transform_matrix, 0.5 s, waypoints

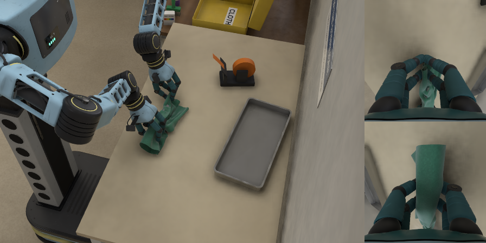R 426 -47 25, 47 -3 -88, -88 4 -47, 0, tips 19 -6 132, 19 10 132, -19 9 132, -19 -6 133. L 419 128 36, 35 -1 -93, 93 -4 35, 0, tips 19 2 130, 19 -7 132, -19 -9 133, -19 5 133. Base. Camera 750 -859 1145, -18 61 -77, 96 28 0
right matrix: -0.048 -0.882 0.468 0.426 -0.999 0.041 -0.026 -0.047 0.004 -0.469 -0.883 0.025; gripper: 0.000; thumb: 0.019 -0.006 0.132; index: 0.019 0.010 0.132; middle: -0.019 0.009 0.132; ring: -0.019 -0.006 0.133
left matrix: 0.042 0.934 0.355 0.419 0.999 -0.040 -0.015 0.128 0.000 0.355 -0.935 0.036; gripper: 0.000; thumb: 0.019 0.002 0.130; index: 0.019 -0.007 0.132; middle: -0.019 -0.009 0.133; ring: -0.019 0.005 0.133
base: 0.000 0.000 0.000

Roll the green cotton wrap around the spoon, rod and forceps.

right matrix: -0.047 -0.867 0.495 0.420 -0.999 0.039 -0.026 -0.047 0.003 -0.496 -0.868 0.022; thumb: 0.019 0.008 0.125; index: 0.019 -0.011 0.122; middle: -0.019 -0.011 0.122; ring: -0.019 0.015 0.122
left matrix: 0.042 0.927 0.373 0.412 0.999 -0.039 -0.017 0.128 -0.001 0.374 -0.927 0.031; thumb: 0.019 -0.026 0.109; index: 0.019 0.036 0.094; middle: -0.019 0.036 0.095; ring: -0.019 -0.039 0.093
base: 0.000 0.000 0.001
